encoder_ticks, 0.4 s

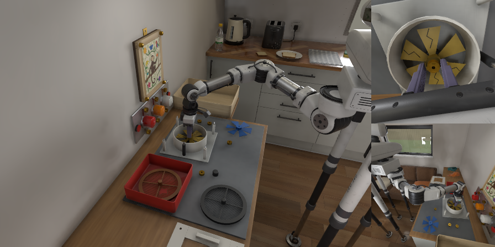R joints 44 101 -100 89 -79 80 35, 802 1 74, 0 -1 -100, -16 99 -1, 30. Torso joints 587. Base. Camera 487 916 798, 29 -77 -57, -94 -34 0
2544,3200,909,3064,1151,2962,2441,30,587,0,0,2048

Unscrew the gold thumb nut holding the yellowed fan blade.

2535,3233,874,3061,1190,2932,3044,30,586,0,0,2048
